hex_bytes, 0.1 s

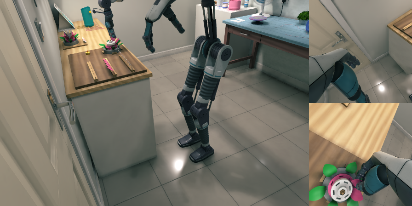R -373 480 1719, 29 78 -55, -15 60 78, 0, tips 21 48 153, 33 68 154, 9 65 155. L 26 251 822, 27 96 12, 87 -30 39, 119, tips 22 14 152, 30 -130 154, 6 -130 154. Base. Camera 1398, -4 56 83, 100 7 0

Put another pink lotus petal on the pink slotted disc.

81A81580482779A845FFF800800800800800800800800800800800800800800800000800800800800800800800800800800800800
